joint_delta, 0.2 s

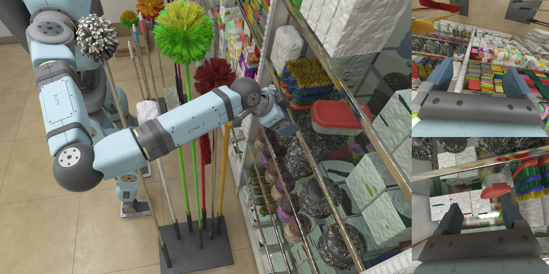R joints 73 78 -68 98 67 -51 26, 664 -577 1375, 74 -1 -67, 1 100 -1, 72. L joints 124 4 -88 77 122 -101 77, 504 -86 1627, 0 0 -100, 0 100 0, 94. Torso joints 562. Camera 366 -1038 1973, 10 59 -80, 99 -17 0

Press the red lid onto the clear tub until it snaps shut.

done
